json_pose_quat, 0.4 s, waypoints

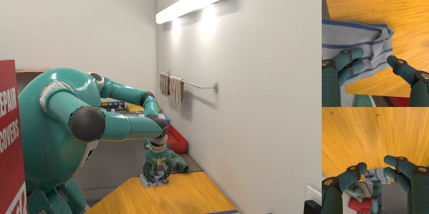R 419 -190 799, 1 39 -92, -98 -16 -8, 28, tips 0 -23 145, 12 22 146, -12 22 147. L 396 5 739, 7 -43 -90, 18 -88 44, 40, tips 0 29 146, 12 -28 147, -12 -28 146. Base. Camera 450 -1302 1276, -2 98 -18, 100 2 0
{"right": {"position": [0.419, -0.190, 0.799], "rotation": [0.155, -0.750, 0.631, 0.124], "gripper": 0.028, "thumb": [0.000, -0.023, 0.145], "index": [0.012, 0.022, 0.146], "middle": [-0.012, 0.022, 0.147]}, "left": {"position": [0.396, 0.005, 0.739], "rotation": [0.224, 0.970, 0.095, 0.016], "gripper": 0.040, "thumb": [0.000, 0.029, 0.146], "index": [0.012, -0.028, 0.147], "middle": [-0.012, -0.028, 0.146]}, "base": [0.000, 0.000, 0.000]}

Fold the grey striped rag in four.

{"right": {"index": [0.012, 0.023, 0.146]}, "left": {"position": [0.398, -0.004, 0.736], "gripper": 0.039}}
